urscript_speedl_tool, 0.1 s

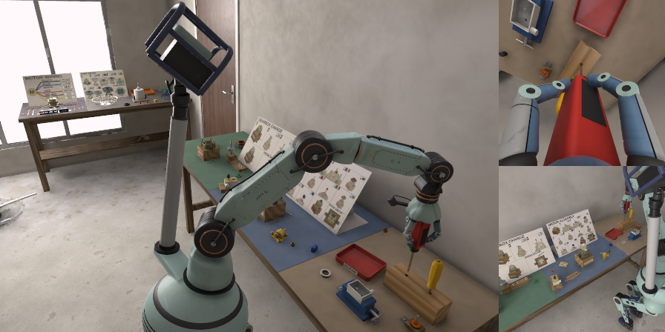R 528 649 827, 3 100 0, 87 -2 50, 36, tips 0 -27 146, 25 2 145, -11 24 144. Base. Camera 865, 0 43 90, 100 -1 0

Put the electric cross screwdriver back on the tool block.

speedl(in_tool([0.007, -0.006, 0.057, 0.07, -0.04, -0.12]), a=5)
rq_move(216)
set_thumb([0.000, 0.000, 0.000])
set_index([0.000, 0.000, 0.000])
set_middle([0.000, 0.000, 0.000])
set_base([0.000, 0.000, 0.00])
